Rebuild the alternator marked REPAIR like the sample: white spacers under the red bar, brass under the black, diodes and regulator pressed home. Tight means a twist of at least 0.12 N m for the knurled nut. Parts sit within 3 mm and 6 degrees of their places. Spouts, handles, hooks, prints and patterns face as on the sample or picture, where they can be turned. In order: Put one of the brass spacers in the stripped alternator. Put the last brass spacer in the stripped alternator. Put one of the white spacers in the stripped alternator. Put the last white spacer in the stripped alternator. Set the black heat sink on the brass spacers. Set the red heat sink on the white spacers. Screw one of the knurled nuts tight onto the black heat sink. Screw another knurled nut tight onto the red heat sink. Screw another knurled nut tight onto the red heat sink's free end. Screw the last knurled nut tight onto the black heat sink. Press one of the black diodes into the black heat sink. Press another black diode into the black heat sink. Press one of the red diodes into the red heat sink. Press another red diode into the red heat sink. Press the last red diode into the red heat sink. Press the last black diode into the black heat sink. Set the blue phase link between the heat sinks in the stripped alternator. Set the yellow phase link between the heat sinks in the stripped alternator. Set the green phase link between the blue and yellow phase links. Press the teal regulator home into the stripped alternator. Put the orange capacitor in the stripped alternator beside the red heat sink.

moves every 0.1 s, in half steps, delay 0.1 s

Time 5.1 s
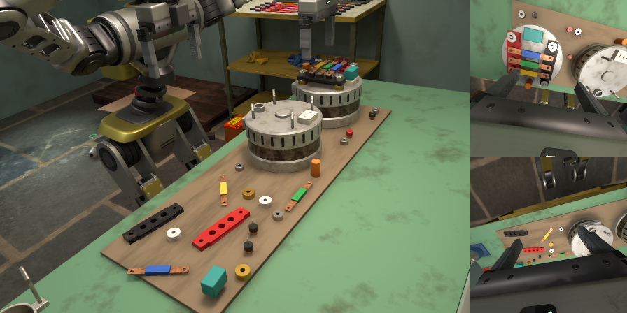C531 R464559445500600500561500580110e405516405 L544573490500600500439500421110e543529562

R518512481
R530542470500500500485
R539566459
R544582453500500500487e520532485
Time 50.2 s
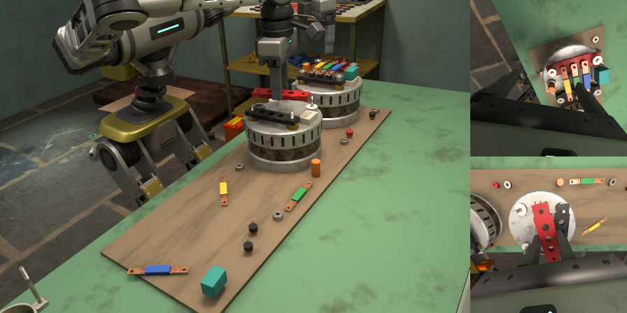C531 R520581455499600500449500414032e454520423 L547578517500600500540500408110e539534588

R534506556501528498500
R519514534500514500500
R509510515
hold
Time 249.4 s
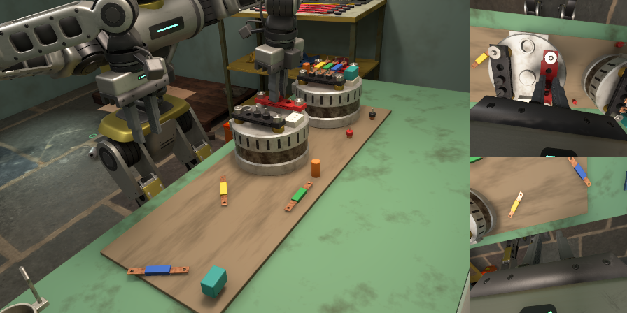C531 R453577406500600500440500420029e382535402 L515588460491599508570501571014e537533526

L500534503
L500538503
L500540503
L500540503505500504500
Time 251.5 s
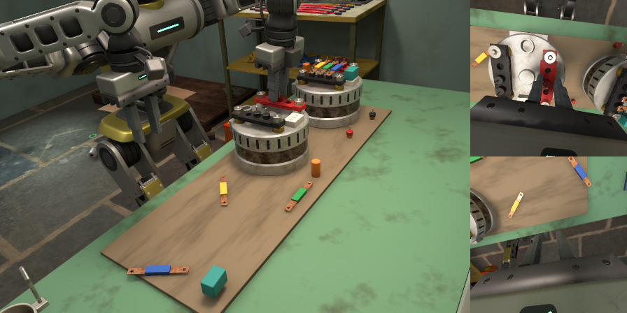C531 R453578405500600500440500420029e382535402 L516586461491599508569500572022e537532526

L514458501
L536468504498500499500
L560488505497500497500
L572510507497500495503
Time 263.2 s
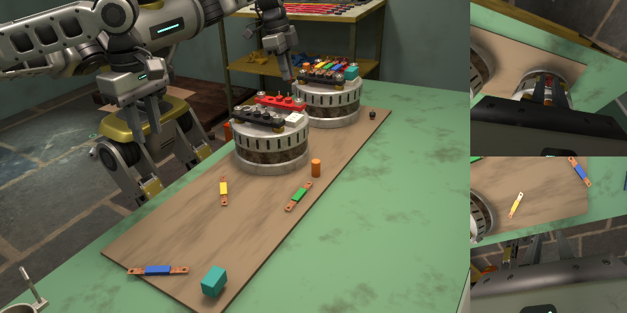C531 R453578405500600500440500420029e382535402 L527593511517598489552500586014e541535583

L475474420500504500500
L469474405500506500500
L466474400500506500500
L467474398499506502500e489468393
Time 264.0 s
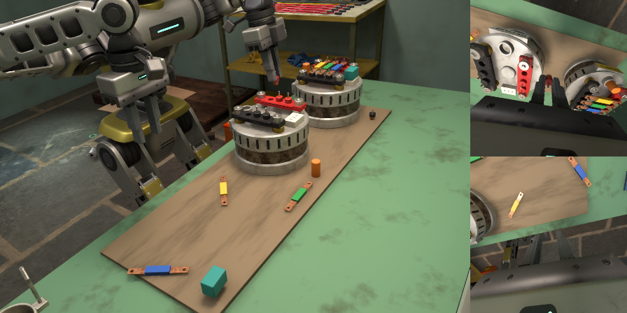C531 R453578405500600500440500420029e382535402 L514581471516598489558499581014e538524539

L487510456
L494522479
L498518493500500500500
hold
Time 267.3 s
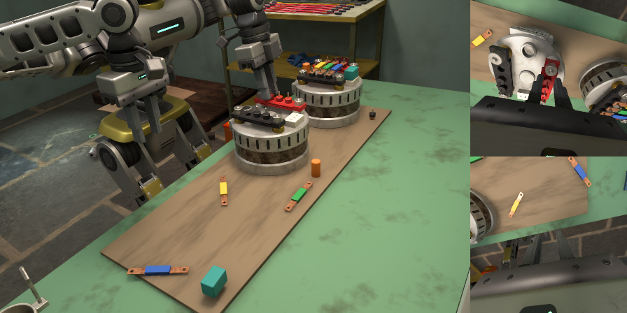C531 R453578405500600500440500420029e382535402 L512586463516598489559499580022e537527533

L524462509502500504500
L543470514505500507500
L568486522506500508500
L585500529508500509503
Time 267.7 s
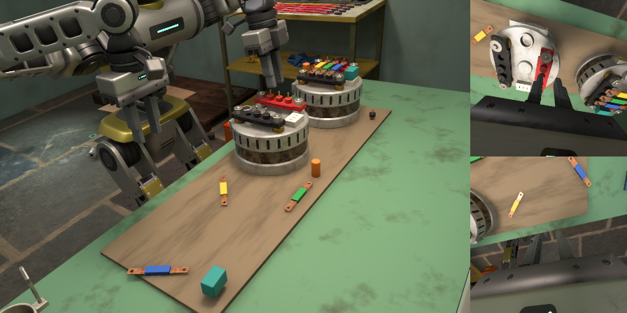C531 R453578405500600500440500420029e382535402 L519580465513599491560500580022e539526538

L594506533507500511500
L597506533508500512500
L599508534510500510500
L599508534510500510500e508512522
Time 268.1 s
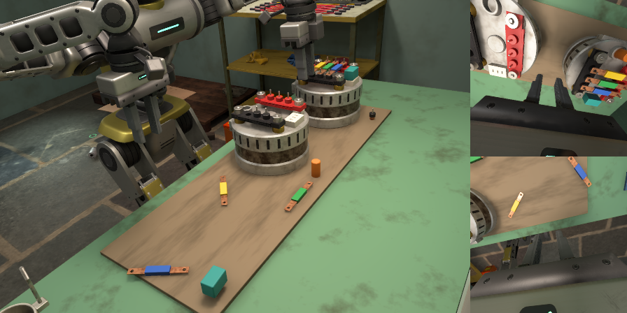C531 R453578405500600500440500420029e382535402 L542581473504600498560500580025e543531547

L600508533508500509500
L598508531508500509500
L591518531508500509500
L582534529508500509503
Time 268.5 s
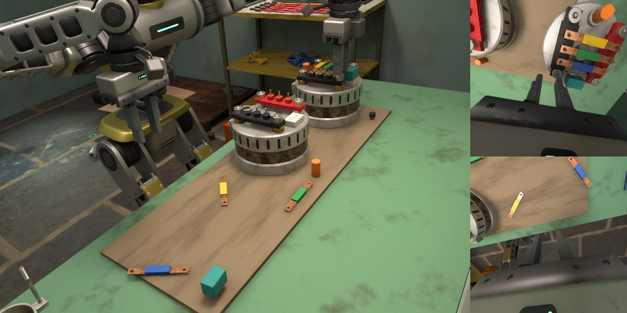C531 R453578405500600500440500420029e382535402 L563584480495600503559500580025e544534547

L568558525508500509500
L556578520508500509500
L547588515508500509500
L538588513508500509500
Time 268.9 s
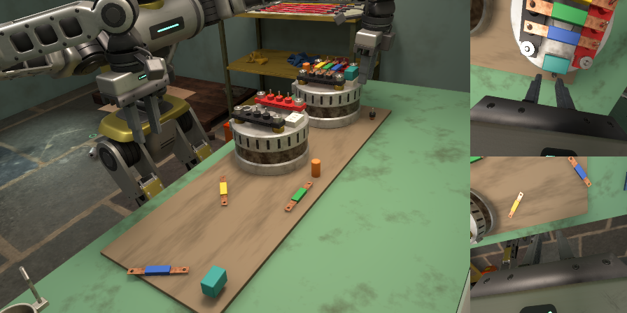C531 R453578405500600500440500420029e382535402 L575596485488599509559500580028e544543541

L526570509505500507500
L515546504
L506522502
hold
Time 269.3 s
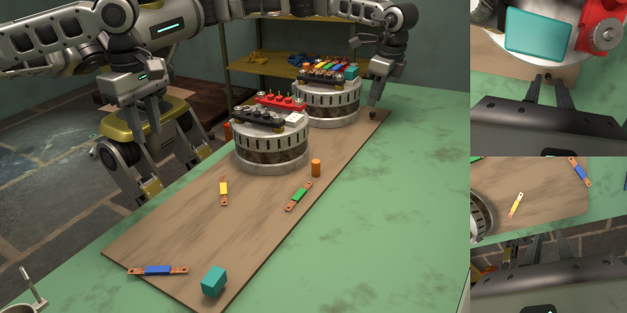C531 R453578405500600500440500420029e382535402 L580610487484598512559500580028e543550536

hold
hold
L500516497
L500530497502500501500
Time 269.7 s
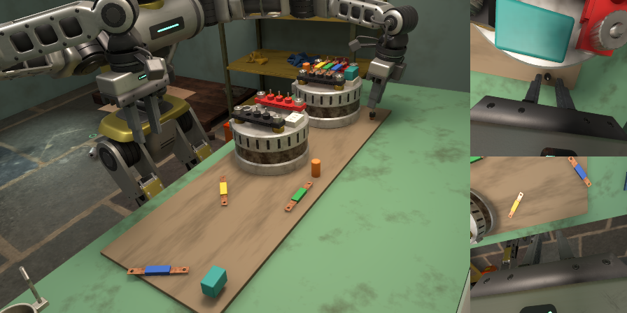C531 R453578405500600500440500420029e382535402 L580611486484598511559500580028e543550536

L498536499
L500530500
L500520500
hold
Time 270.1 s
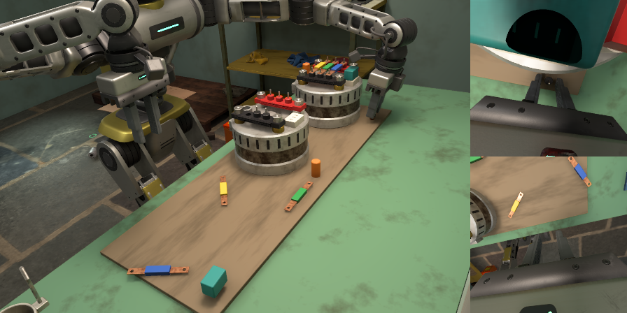C531 R453578405500600500440500420029e382535402 L580618486484598512559500580028e543554535

hold
L500500500500500500472
hold
hold
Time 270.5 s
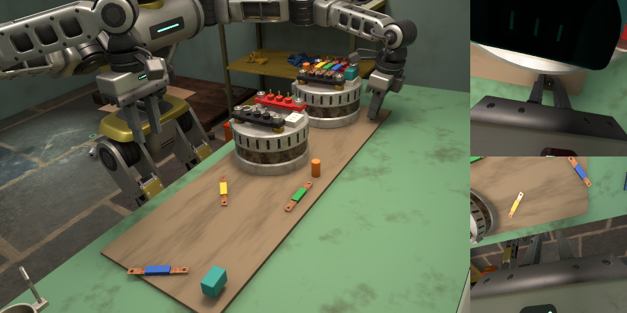C531 R453578405500600500440500420029e382535402 L580618486484598512559500580015e543554535

hold
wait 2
L498480499
L494458498
L487430494
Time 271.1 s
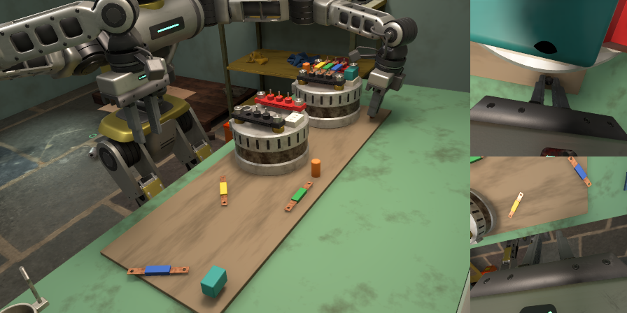C531 R453578405500600500440500420029e382535402 L579613486484598512559500580015e543552535

L479412491
L475400487
L469400485
L460408480
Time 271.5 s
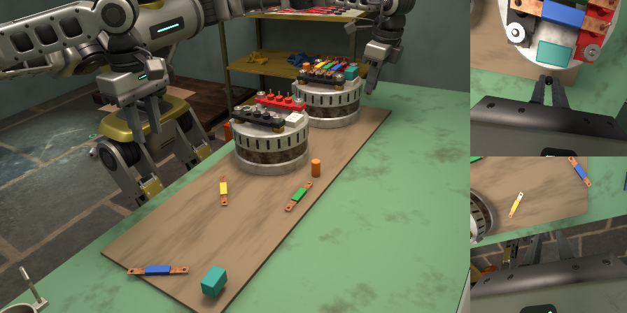C531 R453578405500600500440500420029e382535402 L573590483484598512559500580015e543541537

L449420474
L435442465
L421466458500500500500e489472491
L410484455
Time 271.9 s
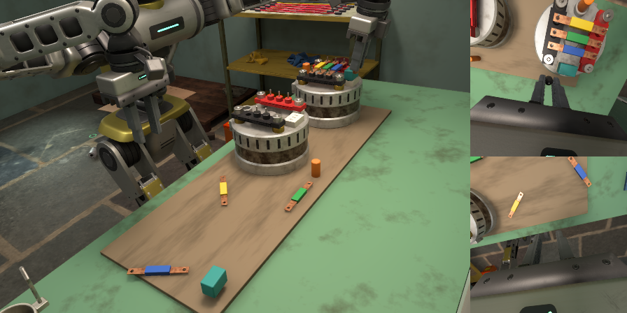C531 R453578405500600500440500420029e382535402 L560580476484598512560499580015e541534535

L407490452
L406492451
L404494450
L406494451
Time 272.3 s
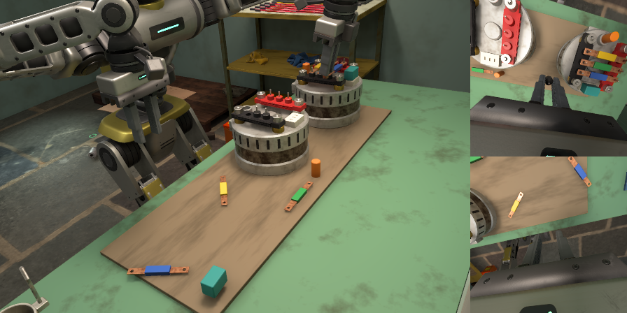C531 R453578405500600500440500420029e382535402 L539578465484598512560499580015e538532530

L406494451
L406496451
L404498453
L404504453
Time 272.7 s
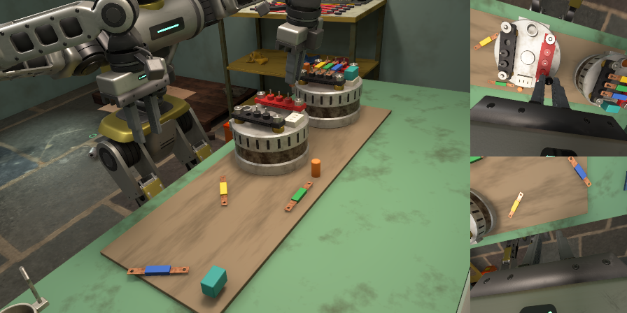C531 R453578405500600500440500420029e382535402 L519577455484598513560499580015e532530520

L407512452
L419518457
L434520467
L458524479
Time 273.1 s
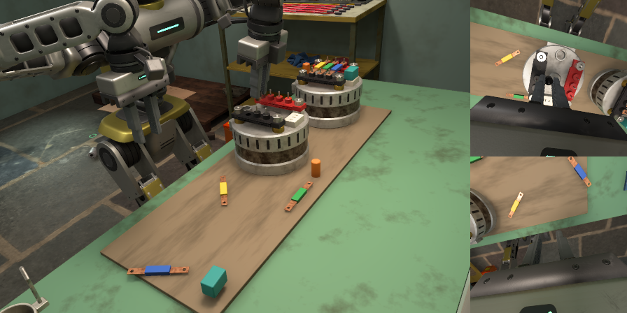C531 R453578405500600500440500420029e382535402 L501580446484598513560499580015e524531509

L482528490
L495520496
hold
hold
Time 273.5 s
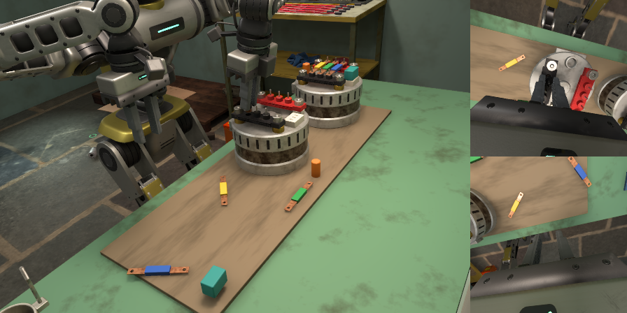C531 R453578405500600500440500420029e382535402 L498584444484598512560500580015e523533508

hold
L502508501
L500516503498500499500
L500518503
L500516500
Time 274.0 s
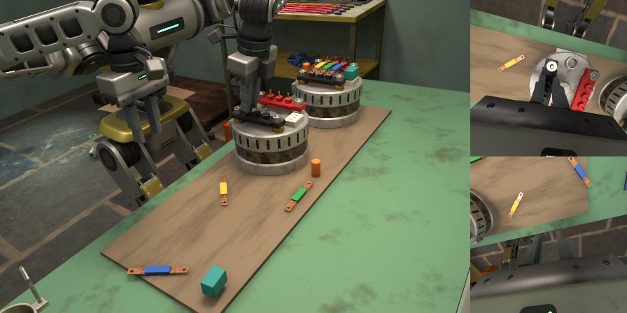C531 R453578405500600500440500420029e382535402 L498586445484598512560500580015e524534508

L502522501
L502526501
L502520501503500500500
L500526503
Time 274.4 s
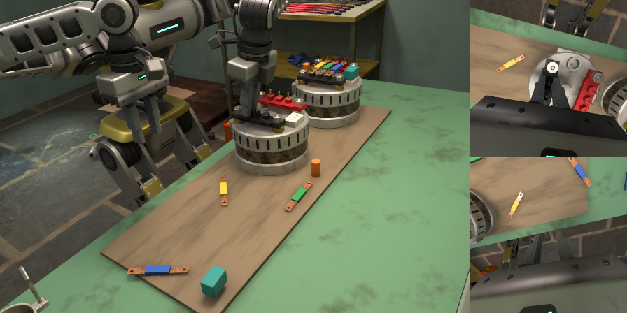C531 R453578406500600500440500420029e382535402 L498588444484598511560500580015e524535508

L500534503
L502538504504500501500
L502540504
hold
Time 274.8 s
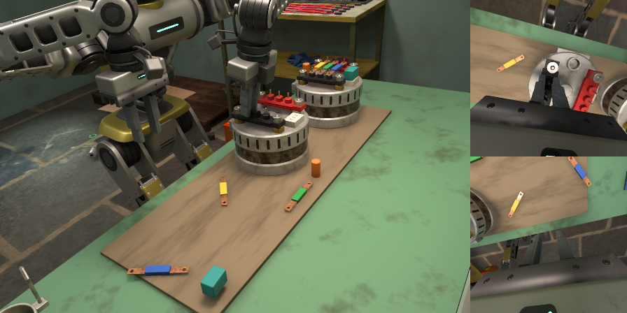C531 R453577406500600500440500420029e382535402 L498588444484598512559500580015e524535508

hold
L500528503
L502518501501502498500
L502508501
L502498501
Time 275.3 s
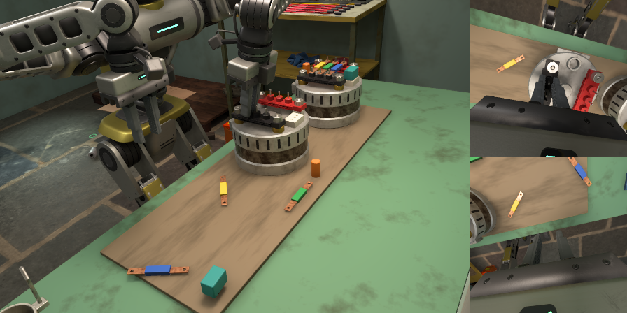C531 R453578405500600500440500420029e382535402 L498588444484598512560500580015e524535508

L502496501
L502496501498500499500
hold
hold
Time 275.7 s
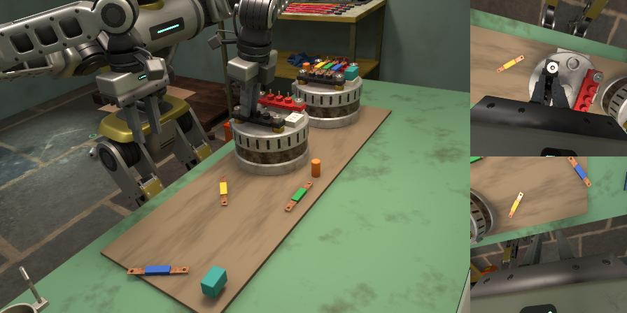C531 R453578405500600500440500420029e382535402 L498588444484598511560501580015e525535508

hold
L502492501
L502484501
L502482501
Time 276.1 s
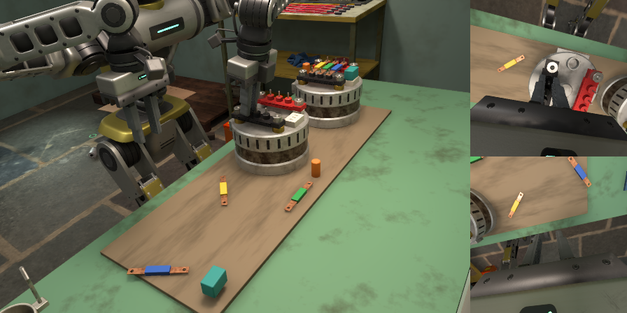C531 R453578405500600500440500420029e382535402 L498587444484598511560501580015e524534508

L502484501
L500490500
hold
hold
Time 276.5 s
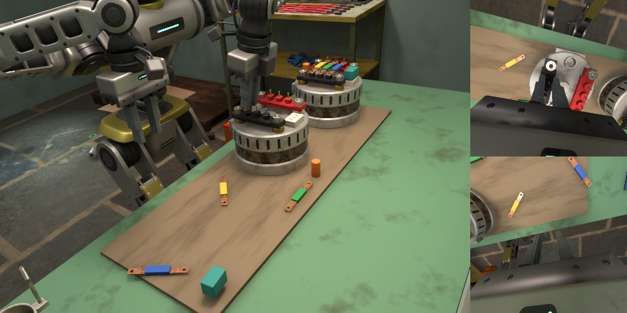C531 R453578405500600500440500420029e382535402 L499584445484598511560500580015e524533509

hold
L498510499
L497520500503500500500
L497522500
L500518500
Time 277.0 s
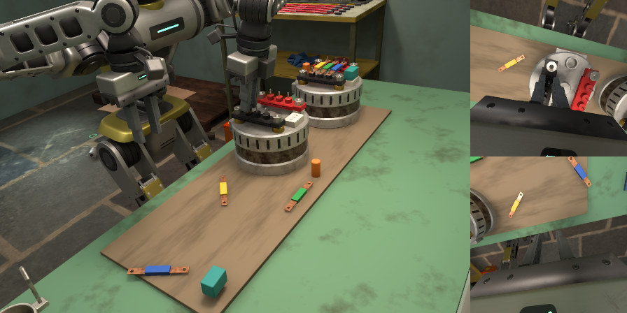C531 R453578405500600500440500420029e382535402 L498586445484598512560499580015e524534508

L500524500
L499522502
L500524503502500501500
L500532503
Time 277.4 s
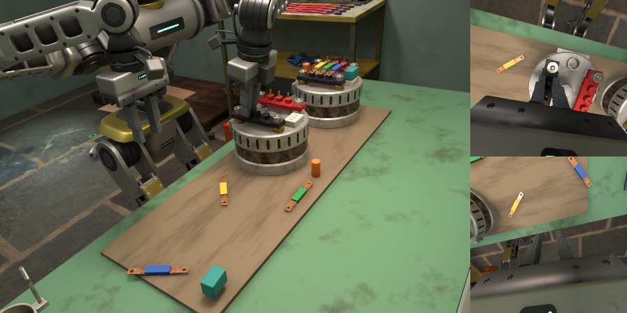C531 R453577406500600500440500420029e382535402 L498588444484598512560500580015e524535508

L500538503
L500544503506500499500
L500546503
hold
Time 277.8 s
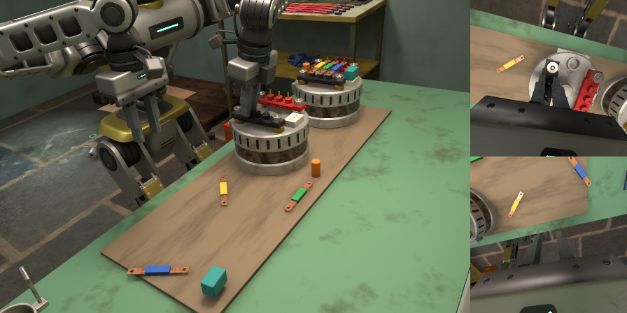C531 R453577406500600500440500420029e382535402 L498588444483598513560500580015e524536507

hold
L500534503501500498500
L500522503
L499512502500500497500
L500502500
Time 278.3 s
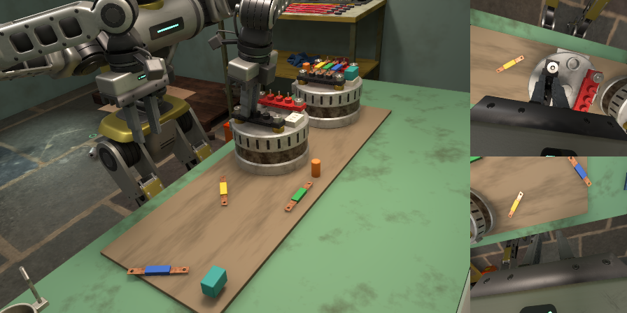C531 R453578405500600500440500420029e382535402 L498588444484598513560500580015e524535508

L500500500
L500500500500500500500
hold
hold
hold
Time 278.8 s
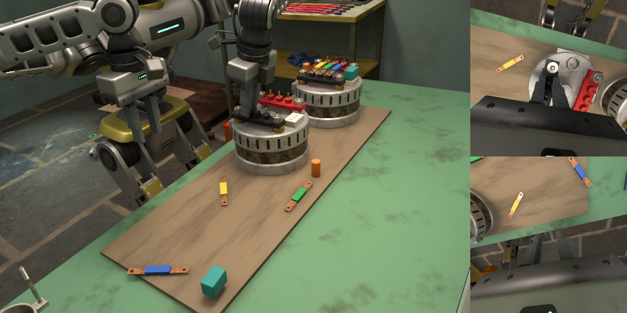C531 R453577405500600500440500420029e382535402 L498588444484598513560499580015e524535508

R499492494 L500500500500500500510
R500488487500498500500 L500498500500500500507
R503506471498490499500 L500482500
R503532456498482499500 L500466503
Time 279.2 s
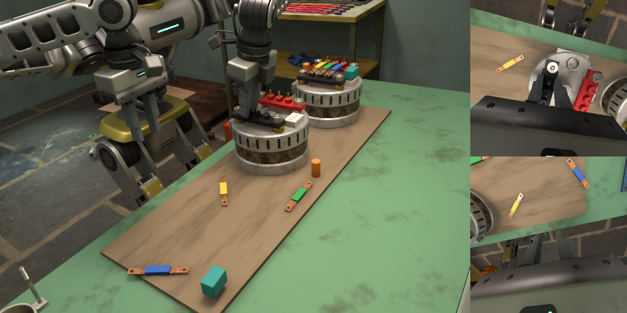C531 R453577402500600500443500418029e382535401 L498587445484598513560499580022e524534508

R503554440500474500500 L505460512
R504568429500470500500 L516462528498500499500
R507572425500468500500 L529474550497500497500
R505572424498466499500 L540486571495500496503
